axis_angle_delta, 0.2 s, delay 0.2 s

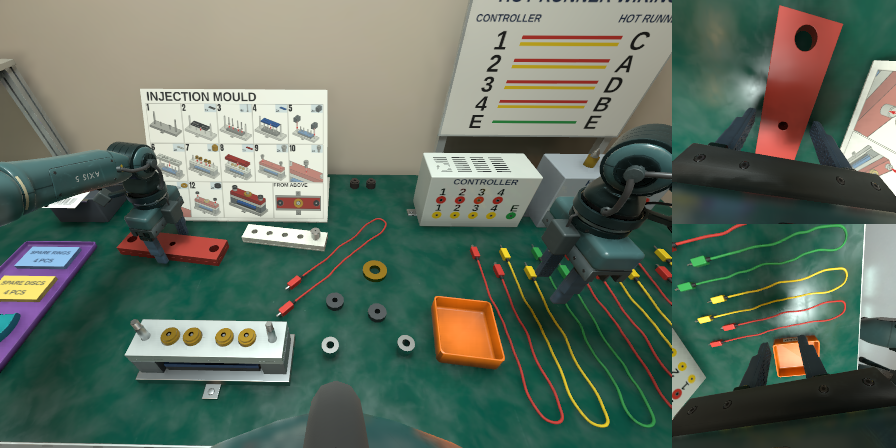R 399 -323 142, -1 0 -100, -100 1 1, 38. L 593 359 22, 0 1 -100, 99 -15 0, 76. Base. Head 0 43. Camera 112 0 527, 73 0 -68, 0 -100 0

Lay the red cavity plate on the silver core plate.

left position: 0.0 0.0 -0.6; rotation: 0.17 -0.92 -0.36 0.2; gripper: 3.6
base: 0.0 0.0 0.0
